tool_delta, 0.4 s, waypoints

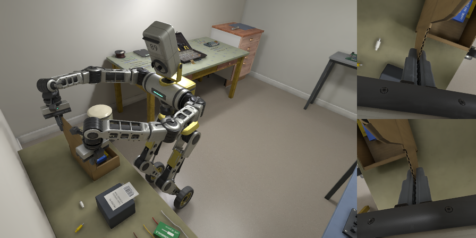R -495 680 775, 16 97 -18, -76 0 -65, 2. L -292 679 582, -19 97 15, 60 0 80, 2. Base. Camera 843, 5 60 80, 100 -8 0

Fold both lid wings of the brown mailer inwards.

R503488500492500534498 L503513501508500466498 B500500500
